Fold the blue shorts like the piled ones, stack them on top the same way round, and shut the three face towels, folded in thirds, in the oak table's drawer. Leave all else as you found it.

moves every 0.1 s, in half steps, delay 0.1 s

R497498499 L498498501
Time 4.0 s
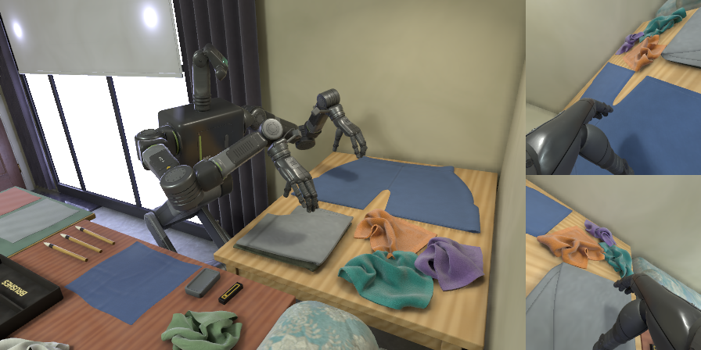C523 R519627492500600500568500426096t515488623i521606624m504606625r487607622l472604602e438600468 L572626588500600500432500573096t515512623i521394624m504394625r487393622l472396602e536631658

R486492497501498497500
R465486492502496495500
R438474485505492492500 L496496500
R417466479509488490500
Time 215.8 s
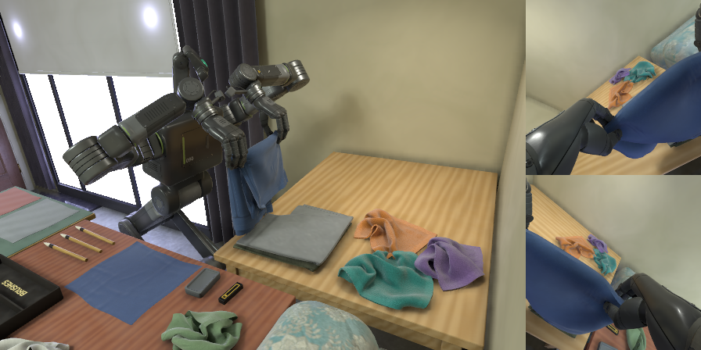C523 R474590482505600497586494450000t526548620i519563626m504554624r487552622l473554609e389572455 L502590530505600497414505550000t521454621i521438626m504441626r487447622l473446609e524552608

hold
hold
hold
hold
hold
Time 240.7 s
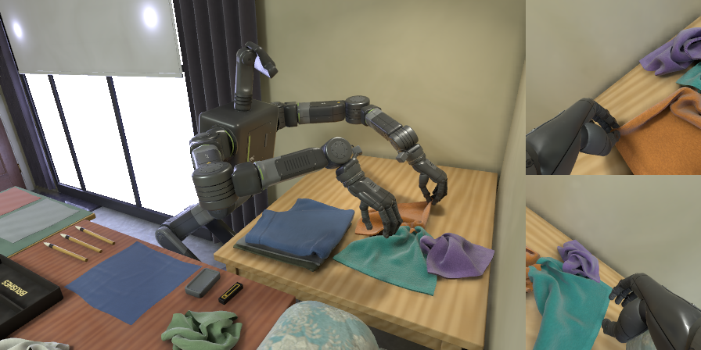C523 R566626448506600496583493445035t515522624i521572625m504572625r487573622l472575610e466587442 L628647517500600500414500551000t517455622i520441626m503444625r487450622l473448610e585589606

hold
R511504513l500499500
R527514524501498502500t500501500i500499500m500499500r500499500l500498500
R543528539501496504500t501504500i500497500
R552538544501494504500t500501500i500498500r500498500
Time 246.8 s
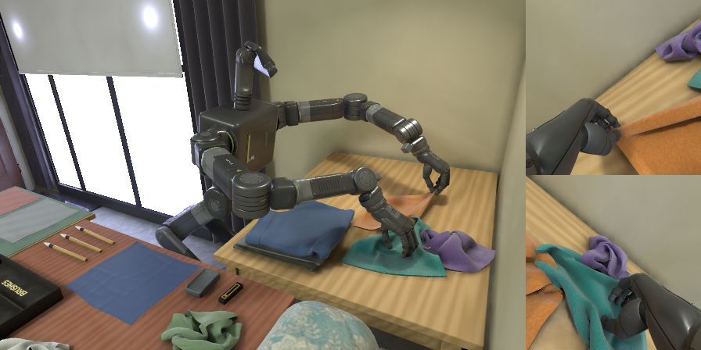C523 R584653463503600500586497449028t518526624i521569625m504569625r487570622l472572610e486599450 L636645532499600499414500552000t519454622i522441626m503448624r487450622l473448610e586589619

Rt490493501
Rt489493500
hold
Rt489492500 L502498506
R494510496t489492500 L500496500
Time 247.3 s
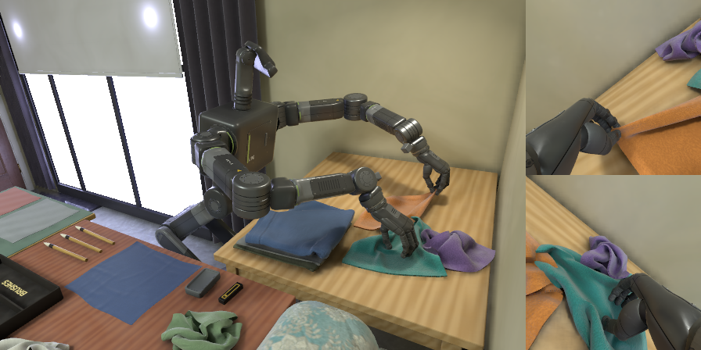C523 R584653463503600500586497449028t517526624i521569625m504569625r487570622l472572610e486599450 L636645532499600499414500552000t518454622i522441627m504447624r487451622l473449610e586589619

R494508496t488492501 L497496497
L495496493
R492508497t489492500 L495498491
R493508498t489492500 L494498490e501492485
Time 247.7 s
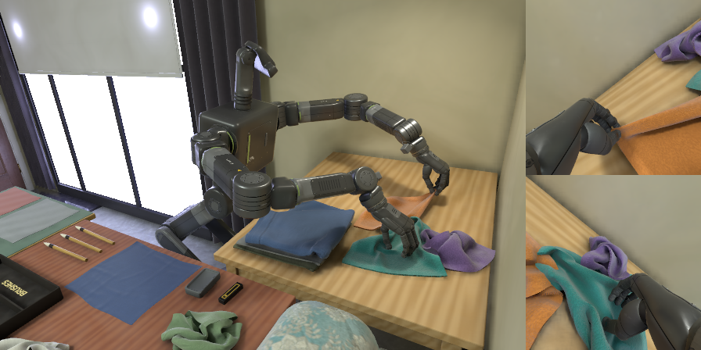C523 R584653463503600499586497449030t515525625i521569625m504569625r487570622l472572610e486599450 L635645531500600500414500551000t518454622i522441626m504447624r487451622l473449610e586589618

L495498491e500494489
Rt492493500
Rt494494500
Rt495495500
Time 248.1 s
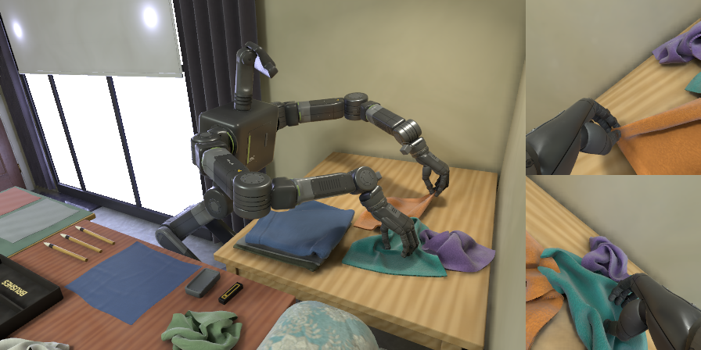C523 R584653463503600499586497449032t512523625i521569625m504569625r487570622l472572610e486599450 L635645529500600500414500551000t518454622i522441626m504447624r487451622l473449610e586588616

Rt496495500
hold
Rt497496500
Rt501502500r500497500l501497500
Rt503513497i500495499m500498499r500495500l501494500
Rt504522494i499490498m500495499
Rt503525492i499488497m500494498r500497500
Rt501514496i500492498r500498500l500498500
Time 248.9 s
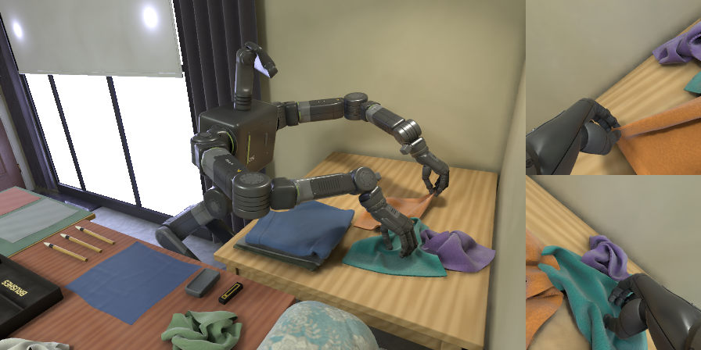C523 R583654463502600499586498449016t516534622i521564624m504567624r487565622l473567610e486599450 L635645529500600500414500551000t518454622i521441626m504447624r487451622l473449610e586588616

Rt500502500i500496499m500498500r500497500l500497500
Rt499497502i500498500m500499501r500497500
Rt499494502i500499500m500500501r500497500l500497500
Rt499494502l500499500
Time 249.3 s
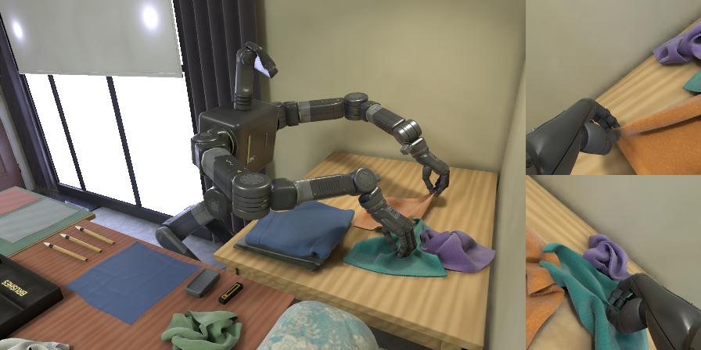C523 R584654463503600499586497449004t517543620i521561624m504563624r488562622l473564610e486599450 L635645530500600500414500551000t518454622i521441626m504447624r487451622l473449610e586588616

Rt498492503i500501501m500501501r500501500l500501500
Rt498490503i500504501m500502501
Rt498498501i500499500m500500501r500499500l500499500
Rt499506498i500495498m500497499
Rt500509497i500493498
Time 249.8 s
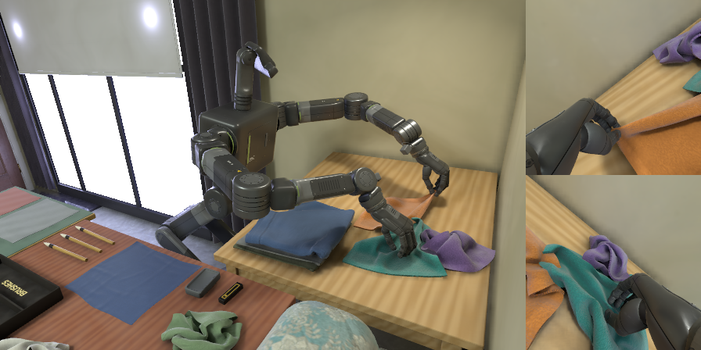C523 R584654463503600499586497449010t517538622i521562625m504564625r488561622l473563610e486599450 L635645530500600500414500551000t518454622i521441626m504447624r487451622l473449610e586588616

Rt500514495i500492497m500496498r500499500l500499500
Rt501518492i499489496m500495498
Rt502525487i499484494m501493498r500499500l500499500
Rt503528483i499481492m501492497l500499500
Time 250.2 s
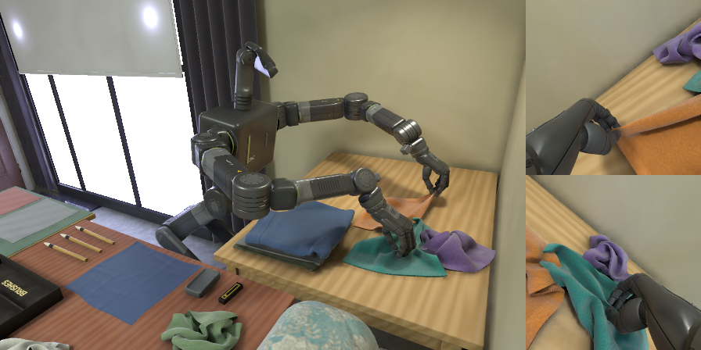C523 R584654463503600499586497449001t517544621i521560624m504560623r488559622l473562610e486599450 L635645530500600500414500551000t518454622i521441626m504447624r487451622l473449610e586588616

Rt504529483i499480492m500493497r500499500l500498500
R497500499t504529482i499479491m500492497r500498500l500498500
Rt504529482i500478491l500498500
Rt505529482i502477491r500498500l500498500
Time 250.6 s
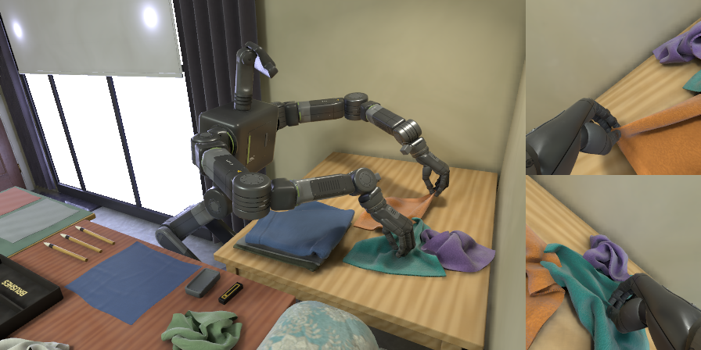C523 R584654463503600499586497449000t516545620i518561624m504558623r488558622l473560610e486599450 L635645530500600500414500551000t518454622i521441626m504447624r487451622l473449610e586588616

Rm501492497
Rt504530482i499476491r500498500l500498500
Rm500491497
Ri496477490m500491496l500498500
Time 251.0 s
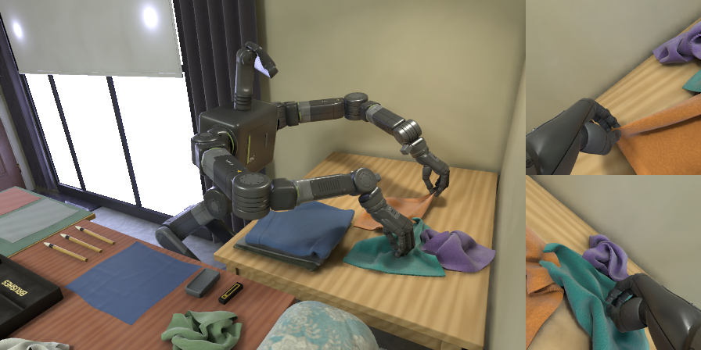C523 R584654463503600499586497449000t517547620i523560625m505557623r488556622l472558610e486599450 L635645530500600500414500551000t518454622i521441626m504447624r487451622l473449610e586588616

Rt505529482i501474489m501491496r500499500
Rm501490496r500498500
Rt502528482l500499500
hold
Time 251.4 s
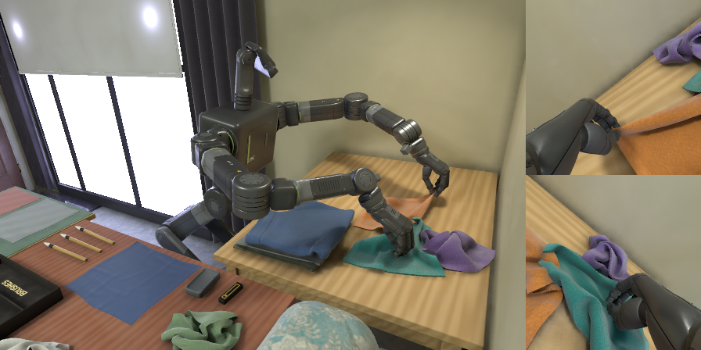C523 R584654463503600499586497449000t518549620i524561626m504555624r488553622l472556610e486599450 L635645530500600500414500551000t518454622i521441626m504447624r487451622l473449610e586588616

Ri496474489r500499500l500498500
Ri496473488m501491495
Rt503529482r500499500
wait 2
Rt504528481
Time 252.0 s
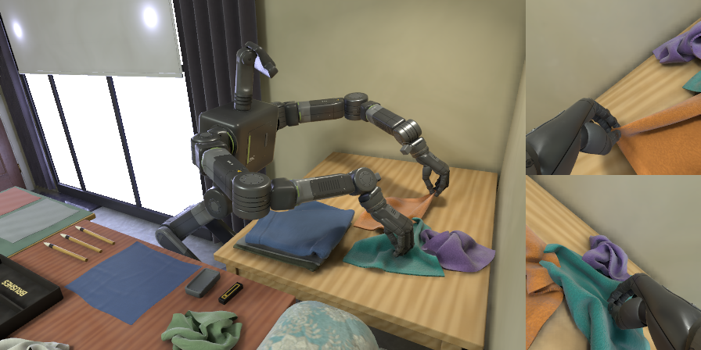C523 R584654463503600499586497449000t517551620i521562626m504555624r488552622l472554610e486599450 L635645530500600500414500551000t518454622i521441626m504447624r487451622l473449610e586588616

hold
R497498499
R497492499
R497484499
R496478501i499471487
R496476501
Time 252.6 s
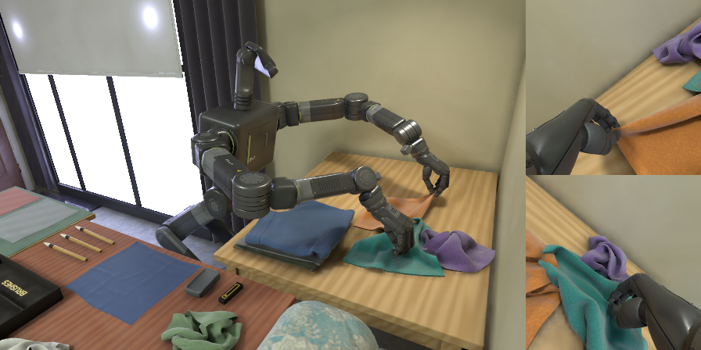C523 R583652463502600499586497449000t517551620i521562626m504555624r488552622l472554610e486598450 L635645529500600500414500551000t518454622i521441626m504447624r487451622l473449610e586588616

R498476501
R498482501m500490495
R498488501
hold
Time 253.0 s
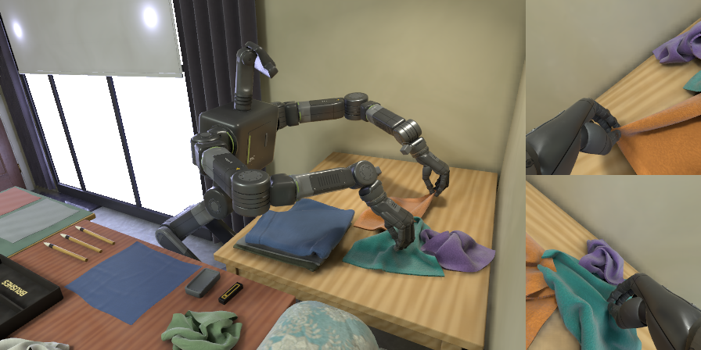C523 R583648463502600499586497449000t517551620i521562627m503555624r488552622l472554610e486597450 L635645530500600500414500551000t518454622i521441626m504447624r487451622l473449610e586588617

hold
Rr500499500
R497498499
R496498495 L501498504
R495498493 L503498507
R493498494 L504498509
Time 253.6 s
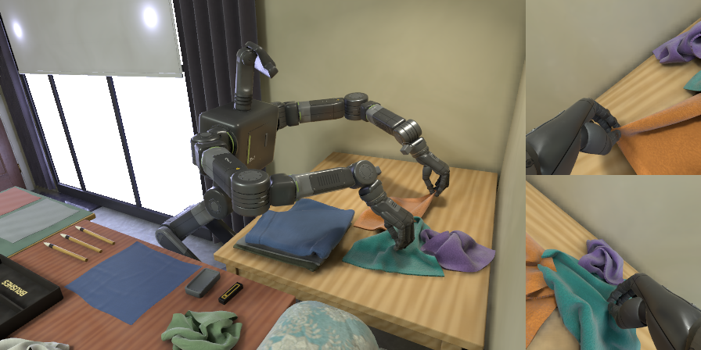C523 R583648462502600499586497449000t517551620i521562627m503554624r488551622l472554610e485597449 L635645530500600500414500551000t518454622i521441626m504447624r487451622l473449610e586588617

hold
R497498499
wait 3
R494498496 L500498506
R493498492 L504498509
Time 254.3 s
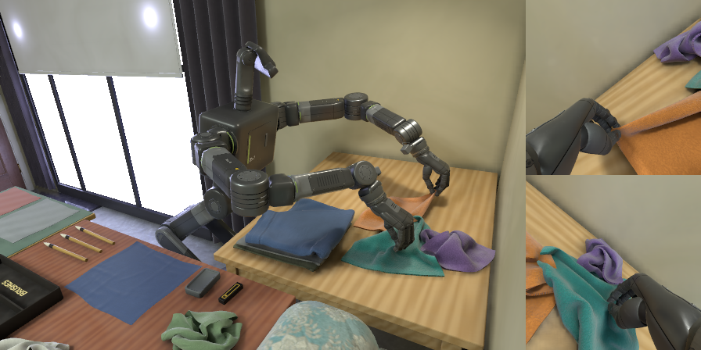C523 R583648462502600499586497449000t517551620i521562627m503554624r488551622l472554610e485597449 L635645530500600500414500551000t518454622i521441626m504447624r487451622l473449610e586588617

L504496509
Rt504528481 L503496507
hold
hold
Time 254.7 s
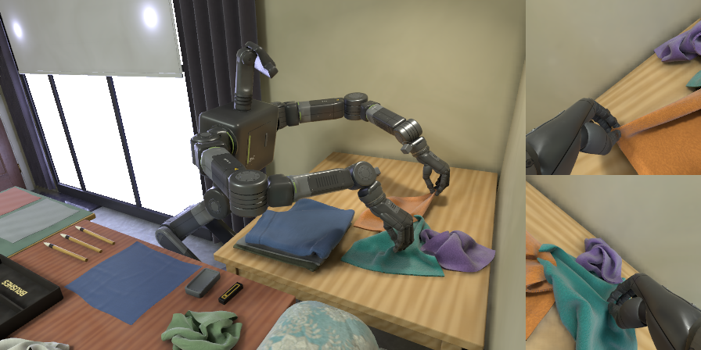C523 R582648461502600499586497449000t517551620i521562627m503554624r488551622l472554610e484597449 L636645531500600500414500551000t518454622i522441626m504447624r487451622l473449610e586588618

hold
R493498494 L504498509
R492498490 L505498513
R492498490
Rl500499500
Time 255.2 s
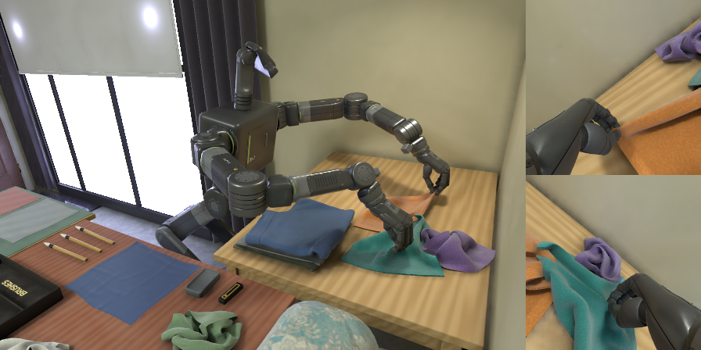C523 R582648460503600499586497449000t517554619i521561627m503553623r488551622l472554610e483597449 L636645532500600500414500551000t518454622i522441627m504447624r487451622l473449610e586588618

Rt503525483m501496498
R496498495498500501500
hold
hold
hold
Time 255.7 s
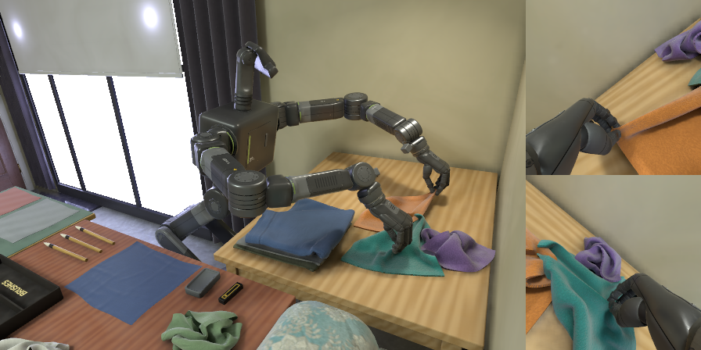C523 R582648460502600499586497450000t517554619i521562627m504546620r488551622l472553610e483597448 L636645532500600500414500551000t518454622i522441627m504447624r487451622l473449610e586588619

R495498491 L506498510
R493498488 L508498514
R490498487 L508498514
Ri498470487
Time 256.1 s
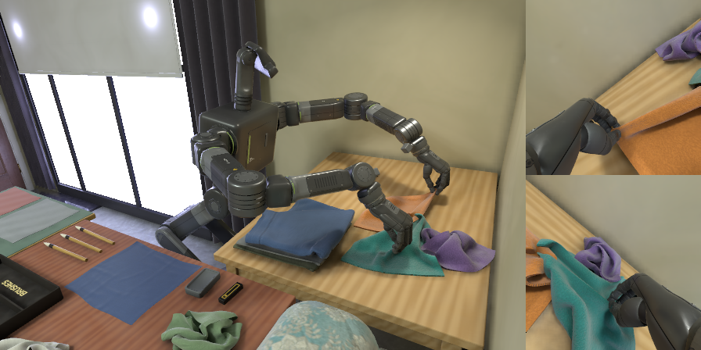C523 R581648460502600499586497450000t517554619i521562627m504546620r488551622l472553610e483597448 L636645533499600499414500552000t519454622i522440627m504447624r487451622l473449610e586588619

Rm500499500
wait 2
Rm500499500r500499500
R494498490 L507498512
R490498485l500499500 L509498518
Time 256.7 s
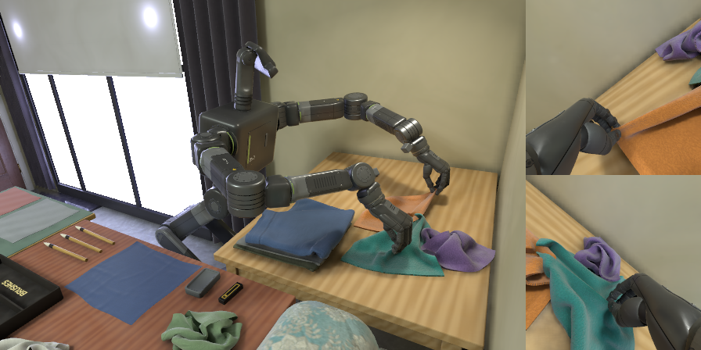C523 R581648460502600499587497450000t518554619i523561627m504546620r488551622l472553610e483597448 L637645533499600499414500552000t519454622i522440627m504447624r487451622l473449610e586588619

R489498483t503526482 L510498520
L509498518
hold
Ri496469486m500499500
